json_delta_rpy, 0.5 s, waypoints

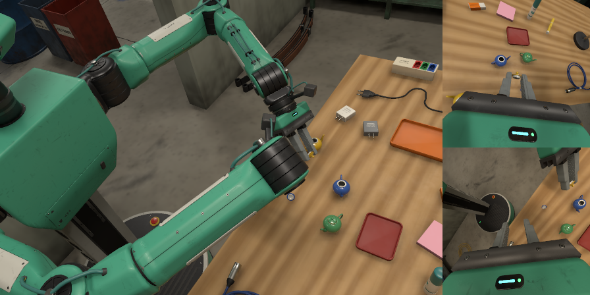R 583 144 226, -45 31 -84, 75 64 -17, 34. L 631 323 134, 59 -34 -73, -29 -94 20, 21. Camera 840 -212 829, -46 50 -73, 85 48 -20

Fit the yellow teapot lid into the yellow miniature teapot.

{"right": {"position": {"x": 13.6, "y": 14.0, "z": 0.4}, "rotation": {"roll": -0.6, "pitch": 12.3, "yaw": -18.9}}, "left": {"position": {"x": 3.9, "y": -18.4, "z": 35.8}, "rotation": {"roll": -12.4, "pitch": -13.3, "yaw": 8.3}, "grip": 0.14}}
